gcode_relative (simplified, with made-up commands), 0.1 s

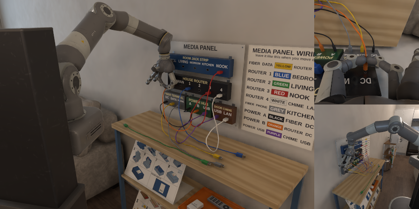R 767 -191 215, 13 -2 -99, 54 84 5, 0, tips 0 -13 158, 30 126 155, 0 8 160, -30 126 155. Base. Camera -561 -465 582, 92 23 -33, 23 -97 -3

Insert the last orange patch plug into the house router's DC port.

G91 G1 X1.1 Y-0.7 Z-1.1
